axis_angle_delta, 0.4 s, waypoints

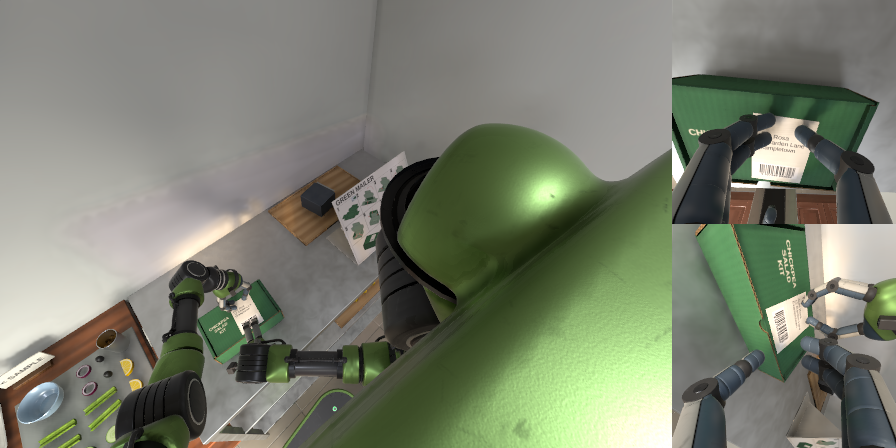R 425 -92 983, 74 -30 -60, 55 -23 80, 39, tips 0 -30 145, 12 26 147, -12 26 147. L 562 -121 955, -5 3 -100, -19 -98 -2, 22, tips 0 20 145, 12 -18 147, -12 -20 146. Base. Head -50 52. Camera 78 -57 1835, 40 -47 -79, -77 -64 0

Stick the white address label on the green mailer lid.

right position: -0.7 0.1 0.2; rotation: 0.19 0.98 -0.08 0.1; gripper: 3.8; thumb: 0.0 0.1 0.0; index: 0.0 0.0 0.0; middle: 0.0 0.0 0.0
left position: -0.3 0.3 -1.0; rotation: 0.75 0.64 0.18 0.9; gripper: 3.1; thumb: 0.0 0.7 0.2; index: 0.0 -0.5 0.1; middle: 0.0 0.0 0.0
base: 0.0 0.0 0.0
